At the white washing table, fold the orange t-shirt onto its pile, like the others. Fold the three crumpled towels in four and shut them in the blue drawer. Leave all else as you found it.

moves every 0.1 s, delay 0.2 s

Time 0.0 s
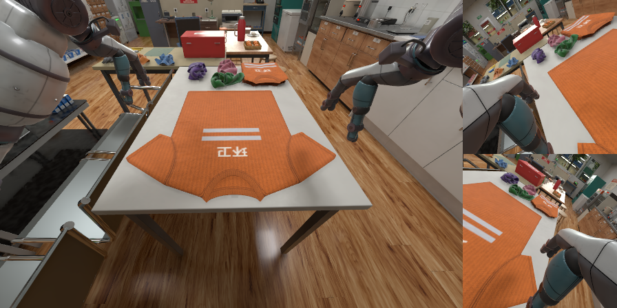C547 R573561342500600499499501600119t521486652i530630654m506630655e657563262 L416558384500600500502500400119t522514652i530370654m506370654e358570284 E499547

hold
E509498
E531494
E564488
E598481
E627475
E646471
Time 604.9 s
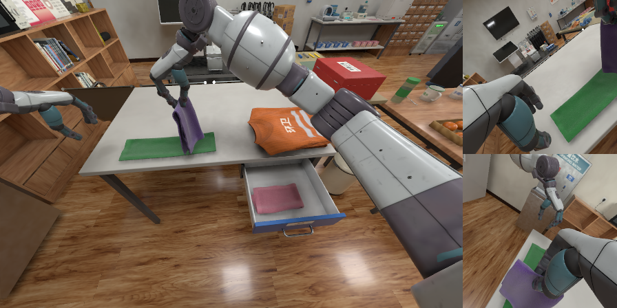C549 R452570370500600499400500491005t520538653i525564655m506562654e571560336 L371583355502599514489514402053t521479654i530405655m506405654e328541215 E494549

hold
hold
hold
hold
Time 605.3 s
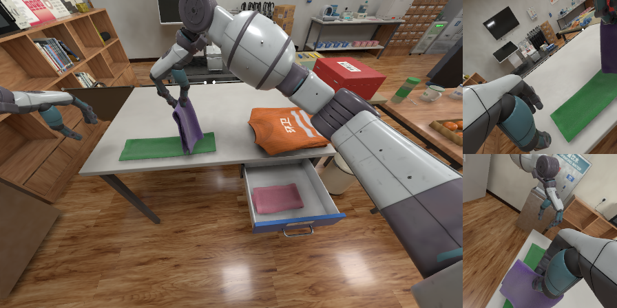C549 R452570370500600499400500491005t520538653i525564655m506562654e571560336 L371583355502599514489514402053t521479654i530405655m506405654e328541215 E494549

hold
hold
hold
hold
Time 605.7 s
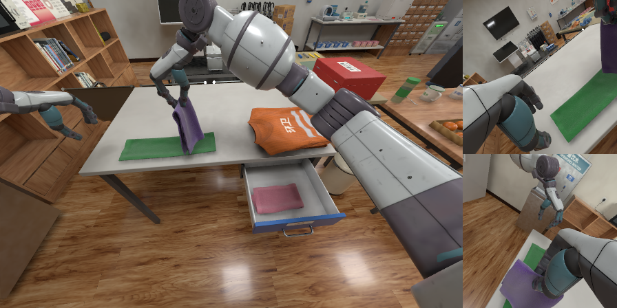C549 R452570370500600499400500491005t520538653i525564655m506562654e571560336 L371583355502599514489514402053t521479654i530405655m506405654e328541215 E494549

hold
hold
hold
hold
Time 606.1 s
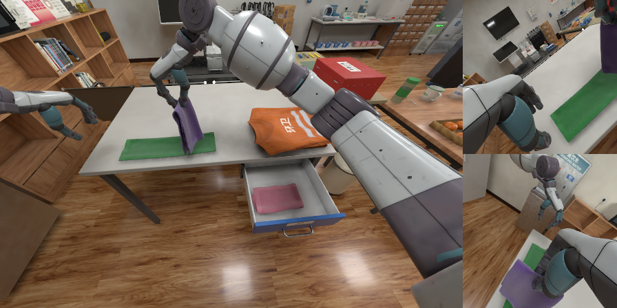C549 R452570370500600499400500491005t520538653i525564655m506562654e571560336 L371583355502599514489514402053t521479654i530405655m506405654e328541215 E494549

hold
hold
hold
R501500496
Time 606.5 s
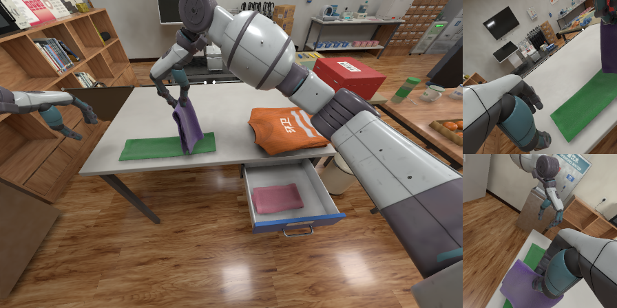C549 R452570370500600499400500491005t520538653i525564655m506562654e571560336 L371583355502599514489514402053t521479654i530405655m506405654e328541215 E494549

R503500491
R506500485
R508499481
R511500477
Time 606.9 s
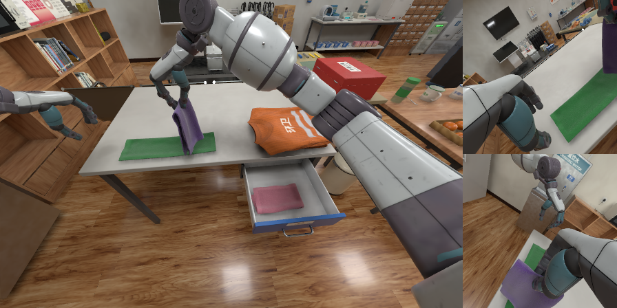C549 R452570368500600500400500491005t520538653i525564655m506562654e572561336 L371583355502599514489514402053t521479654i530405655m506405654e328541215 E494549

R512500474
R513501474
R514500475
R515501476
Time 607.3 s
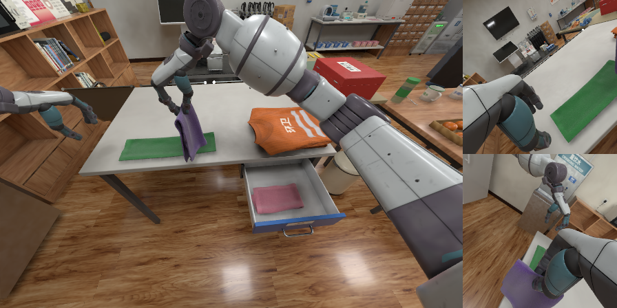C549 R457570358500600500400500491005t520538653i525564655m506562654e578563334 L371583355502599514489514402053t521479654i530405655m506405654e328541215 E494549

R516500476e520501494
R516501477
R517501478
R519504478
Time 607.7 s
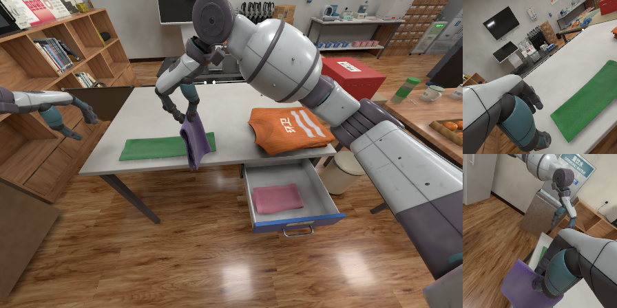C549 R463570348500600500400500491005t520538653i525564655m506562654e585565332 L371583355502599514489514402053t521479654i530405655m506405654e328541215 E494549

R521504478
R522505478
R523507478
R523508481
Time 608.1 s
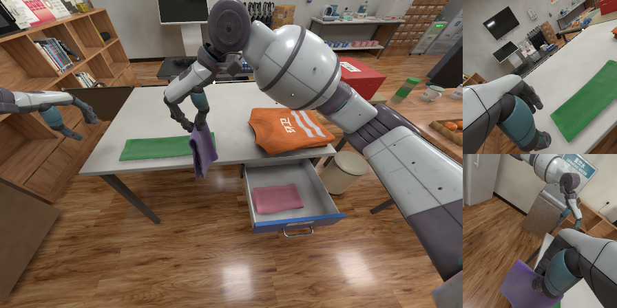C549 R471571339500600500400500491005t520538653i525564655m506562654e594567328 L371583355502599514489514402053t521479654i530405655m506405654e328541215 E494549

R523509484
R522510488
R522511491500500500500
R521512494500500501500
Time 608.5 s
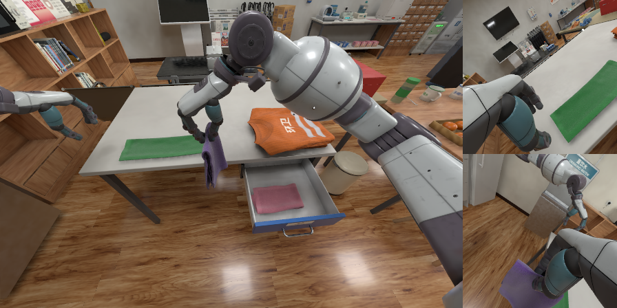C549 R480575332500600500400500491005t520538653i525564655m506562654e604570323 L371583355502599514489514402053t521479654i530405655m506405654e328541215 E494549

R521513496500500503500
R520516497499500504500
R520519497499500504500e527510477
R520522498499499503500t504530490
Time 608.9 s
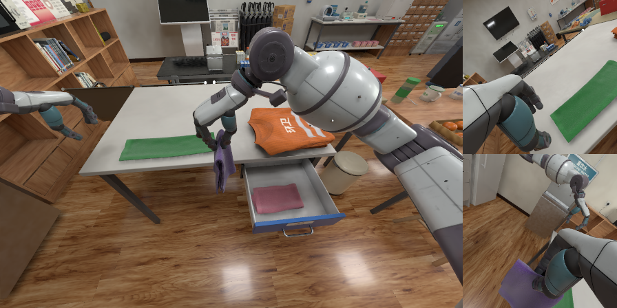C549 R489580329497600500400497491005t520538653i525564655m506562654e614573317 L371583355502599514489514402053t521479654i530405655m506405654e328541215 E494549

R520523499499500503500
R519524499499500504500
R520525499500500504500
R520525500500500504500
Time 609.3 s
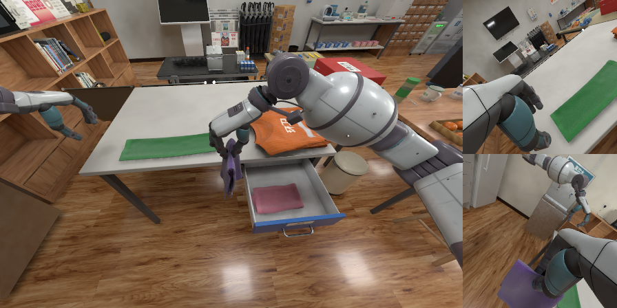C549 R496589328492600499401492491004t520539653i525564655m506563655e625578307 L371583355502599514489514402053t521479654i530405655m506405654e328541215 E494549

R520525500499500504500
R520524500499500504500
R520523501500500504500
R521522502500500504500m501489495
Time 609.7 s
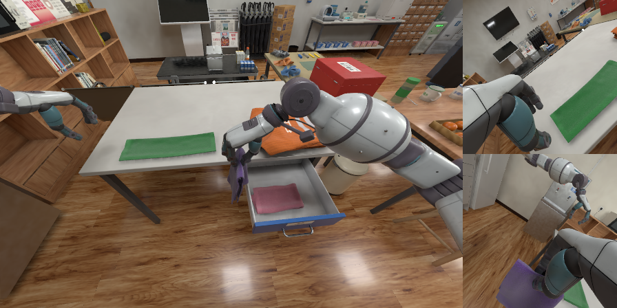C549 R504599328486599498401486490004t520539653i525564655m506563655e634582296 L371583355502599514489514402053t521479654i530405655m506405654e328541215 E494549

R521521502500500504500
R521520502500500503500
R521520502500500503500i503479491e517496478
R522520502499500503500
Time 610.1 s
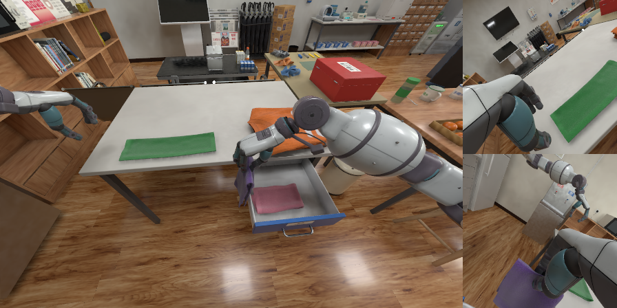C549 R512608329481598498402481490004t520539653i525564655m507563655e643584284 L371583355502599514489514402053t521479654i530405655m506405654e328541215 E494549

R522520502499500503500
R522519503500500503500t502530489i498479491
R522520502500500503500
R523519502499500503500
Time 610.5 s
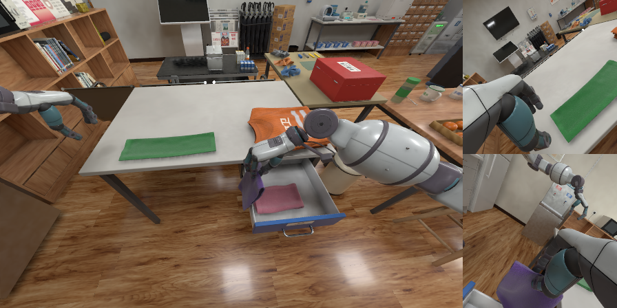C549 R521615330477597498403476490004t523539654i532563655m507563656e649582275 L371583355502599514489514402053t521479654i530405655m506405654e328541215 E494549

R523519502499500503500
R521517502500500503500
R518515502500500502500i498479491
R513511501500500502500
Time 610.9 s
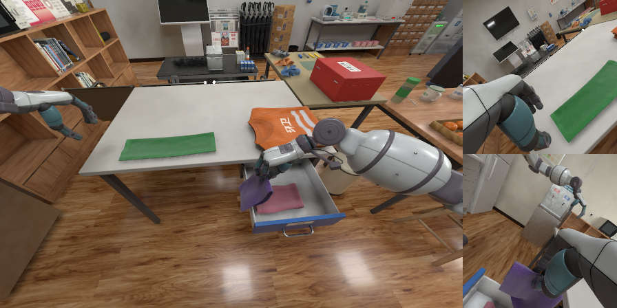C549 R530623331472596497405472491004t522539654i530563655m507563655e654581267 L371583355502599514489514402053t521479654i530405655m506405654e328541215 E494549

R510508501t502531489
hold
hold
hold
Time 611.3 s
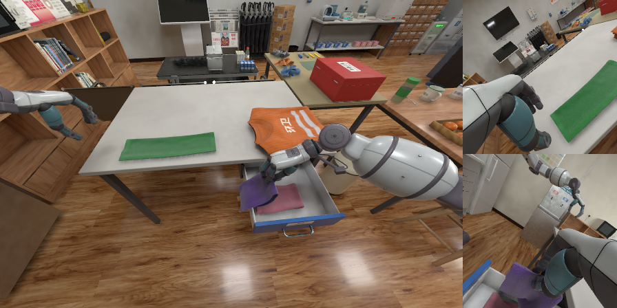C549 R535627331470595497405469491004t522538654i531562655m507563655e656580262 L371583355502599514489514402053t521479654i530405655m506405654e328541215 E494549

hold
R500500500
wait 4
R502501501
R505503501500500501500
R509506501
R512509501500500501500
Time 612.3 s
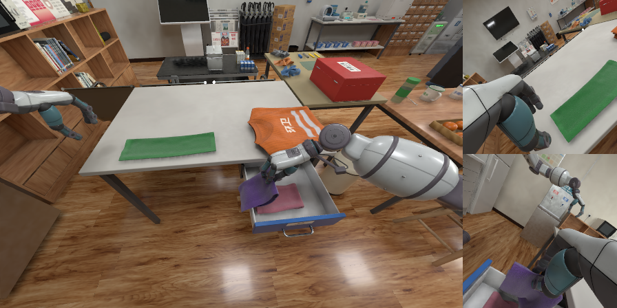C549 R535628331470595497405470491004t522538654i531562655m507563655e657580262 L371583355502599514489514402053t521479654i530405655m506405654e328541215 E494549

R514511502500500501500e505495493
R516512502500500502500e505494493
R516512502
R516512502500500501500
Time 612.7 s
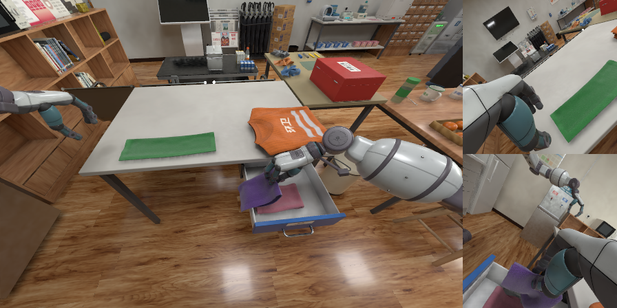C549 R540631332468595497406468491004t522538654i531562655m507563655e658579260 L371583355502599514489514402053t521479654i530405655m506405654e328541215 E494549

R516512502500500501500
R517512502
R517513501500500501500
R516512501
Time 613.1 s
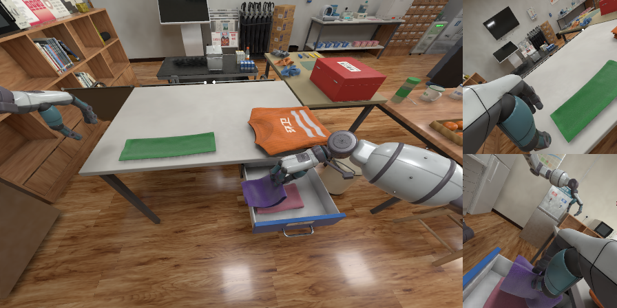C549 R546635333466594497406466491004t522538654i531562655m507563655e660578257 L371583355502599514489514402053t521479654i530405655m506405654e328541215 E494549

R516512502500500501500
R516512502
R516513502
R515513501
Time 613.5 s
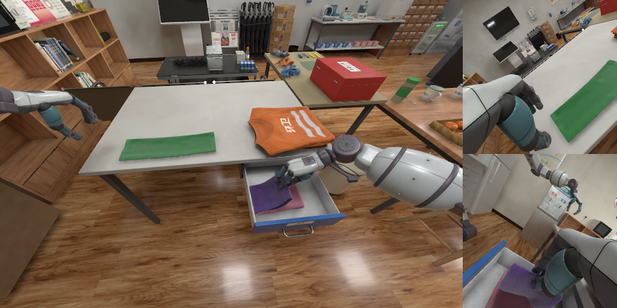C549 R553640333465594497407465491004t522538654i531562655m507563656e661577254 L371583355502599514489514402053t521479654i530405655m506405654e328541215 E494549

R515513501
R516513501
R516513502
R516512502
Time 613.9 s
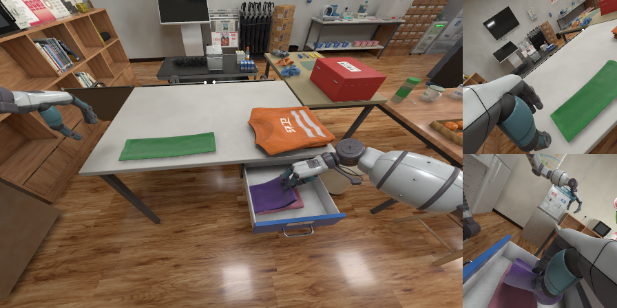C549 R559646334464593497407464491004t522538654i531562655m507563656e661577252 L371583355502599514489514402053t521479654i530405655m506405654e328541215 E494549

R515513501
R516513501e500499499
R515513502e500499500
R516512502500500500500
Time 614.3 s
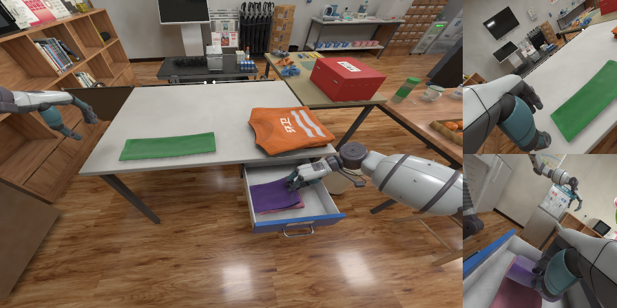C549 R566651334464593497407464491004t522538654i531562655m507563656e662578251 L371583355502599514489514402053t521479654i530405655m506405654e328541215 E494549

R516513501
R516512502
R514511502
R512509501
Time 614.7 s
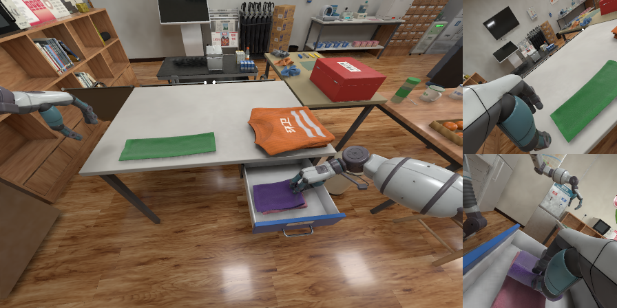C549 R572656335464593497407464491004t522538654i531562655m507563656e662578250 L371583355502599514489514402053t521479654i530405655m506405654e328541215 E494549

R509507500
R507505500
R503503501
hold
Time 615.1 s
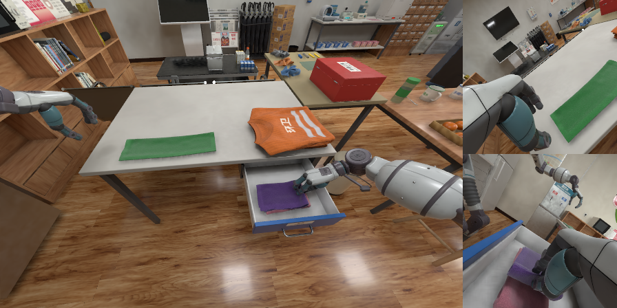C549 R577660335464593497407464491004t522538654i531562655m507563656e661579249 L371583355502599514489514402053t521479654i530405655m506405654e328541215 E494549

hold
hold
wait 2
Ri497481491
R501500500t501520494i498494498m499499497
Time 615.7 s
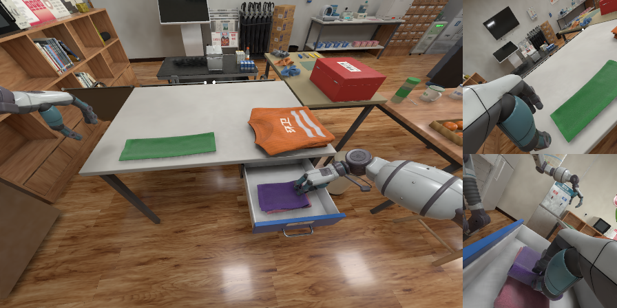C549 R578661336464593497407464491004t522538654i531562655m507563656e661580249 L371583355502599514489514402053t521479654i530405655m506405654e328541215 E494549

Rt500500498i499514501m499510498
Rt499486500i498525501m499525501
Rt500482500i499526500m500528500
Rt500482501i498519499
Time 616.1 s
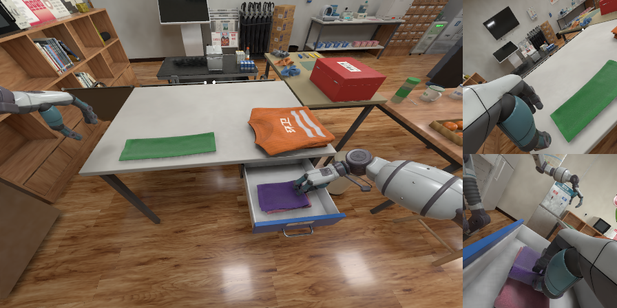C549 R578661336464593497407464491009t521539653i531568656m506569654e661579249 L371583355502599514489514402053t521479654i530405655m506405654e328541215 E494549

Rt500493500i499511499m500509499
Rt500499500i500504499
hold
hold
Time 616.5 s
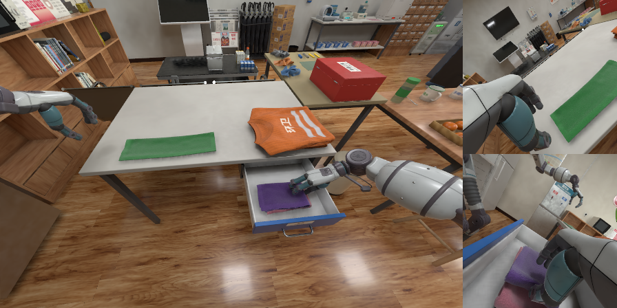C549 R578661336464593497407464491051t521521653i530592655m506593655e661580249 L371583355502599514489514402053t521479654i530405655m506405654e328541215 E494549

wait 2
R501500500
R502500500
R502500500
R502500500
hold
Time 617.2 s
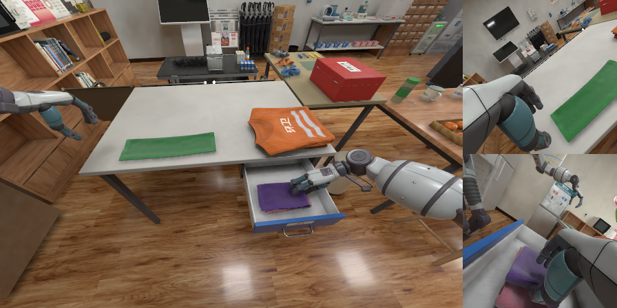C549 R579661336464593497407464491050t521523653i530593655m506593655e661579249 L371583355502599514489514402053t521479654i530405655m506405654e328541215 E494549

R501500500
hold
R501500500
hold
hold
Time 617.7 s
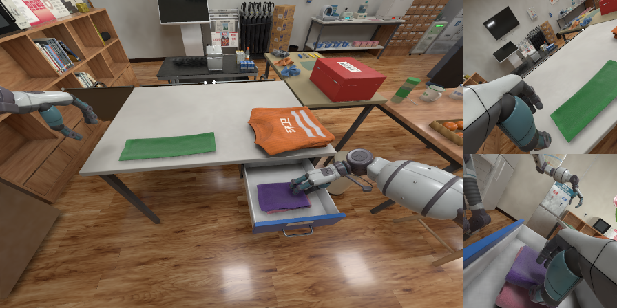C549 R579661336464593497407464491050t521523653i530593655m506593655e661579249 L371583355502599514489514402053t521479654i530405655m506405654e328541215 E494549

hold
R501497500
R503494500
R506489501
R507486501499500500500
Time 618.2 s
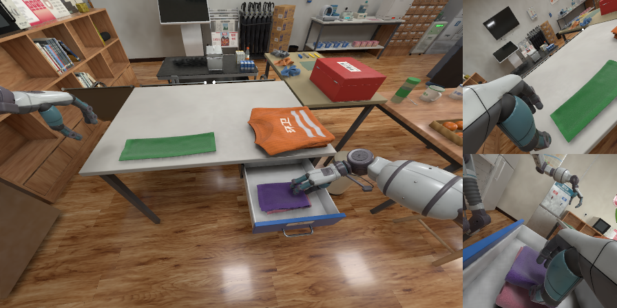C549 R580660336464593497407464491050t521523653i530593655m506593655e661579249 L371583355502599514489514402053t521479654i530405655m506405654e328541215 E494549

R507482501
R505479500
R502478500e506483500
R500478500500500499500
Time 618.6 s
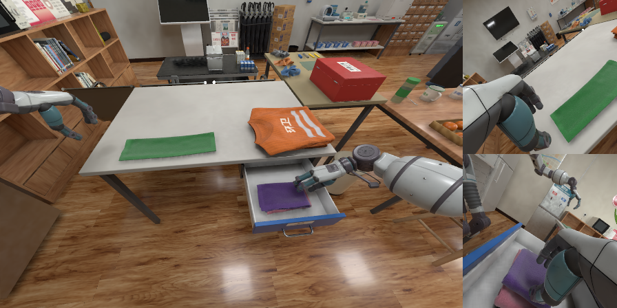C549 R582654336465593496407464491050t521523653i530593655m506593655e663575249 L371583355502599514489514402053t521479654i530405655m506405654e328541215 E494549

R498478500
R496478499500499498500
R494478499
R493478499500500498500
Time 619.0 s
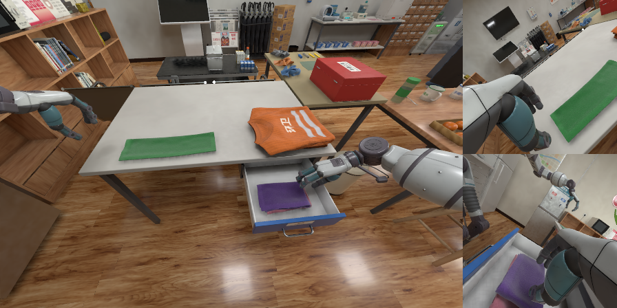C549 R582645336466594496407466491050t521523653i530593655m506593655e665569248 L371583355502599514489514402053t521479654i530405655m506405654e328541215 E494549

R492480498
R491483498500500499500
R492487499
R494491499
